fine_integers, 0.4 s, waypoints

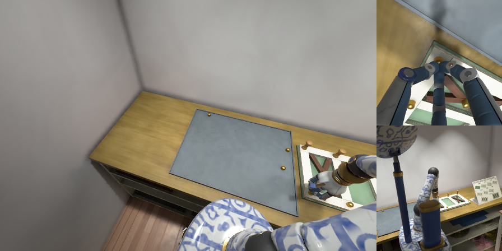R 395 -276 61, 0 0 -100, 100 0 0, 0, tips 0 -8 148, 7 3 148, -7 4 148. Base. Camera 11 176 776, 60 21 -78, 33 -94 0
39512,-27556,6125,22197,22189,24,0,0,-805,14771,663,345,14792,-702,358,14803,0,0,0

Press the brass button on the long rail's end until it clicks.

39385,-27519,4832,22218,22208,10,633,0,1042,13550,-1723,-989,12930,1639,-974,12930,-3,8,-1
